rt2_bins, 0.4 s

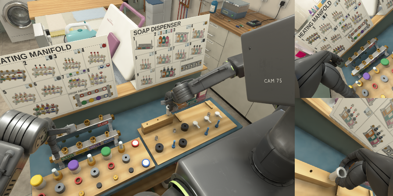R 527 -134 133, 0 0 -100, 97 -26 0, 23, tips 13 21 104, 20 57 105, 6 57 105, -8 34 54, -18 33 49. L 401 348 332, 0 0 -100, -100 0 0, 81, tips 13 10 103, 18 -89 104, 3 -90 105, -11 -90 102, -24 -88 86. Base. Camera 17 250 794, 64 -33 -69, -45 -89 1

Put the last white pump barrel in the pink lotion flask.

0 128 127 182 128 128 128 232 128 129 128 128 127 128 127 126 127 128 128 126 129 128 127 128 128 128 128 128 128 0 128 128 128 128 128 128 128 128 128 128 128 128 128 128 128 128 128 128
